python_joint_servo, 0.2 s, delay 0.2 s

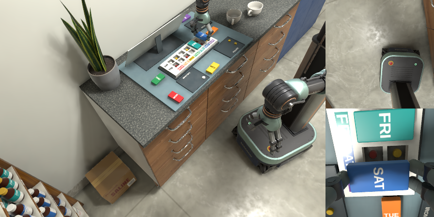R joints -5 36 100 36 -94 76, 396 -408 80, -1 0 -100, 35 -94 -1, 67, tips 0 -44 145, 12 40 146, -12 41 147. L joints 21 1 87 1 -108 90, 523 241 124, 0 0 -100, 0 -100 0, 126, tips 0 75 145, 12 -74 147, -12 -74 147. Torso joints 932. Base. Camera 931 496 918, -14 -56 -82, -90 41 -13
right.servo_j([-0.082, 0.621, 1.750, 0.624, -1.641, 1.319])
right.gripper.move(0.067)
right.move_thumb(0.000, -0.044, 0.145)
right.move_index(0.012, 0.040, 0.146)
right.move_middle(-0.012, 0.041, 0.147)
left.servo_j([0.358, 0.011, 1.523, 0.010, -1.880, 1.569])
left.gripper.move(0.126)
left.move_thumb(0.000, 0.075, 0.145)
left.move_index(0.012, -0.074, 0.147)
left.move_middle(-0.012, -0.074, 0.147)
torso.move(0.932)
base.move(0.000, 0.000, 0.000)

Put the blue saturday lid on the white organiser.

right.servo_j([-0.021, 0.572, 1.660, 0.571, -1.624, 1.267])
right.gripper.move(0.052)
right.move_thumb(0.000, -0.030, 0.144)
right.move_index(0.012, 0.029, 0.145)
right.move_middle(-0.012, 0.029, 0.146)
left.servo_j([0.357, 0.012, 1.524, 0.011, -1.881, 1.570])
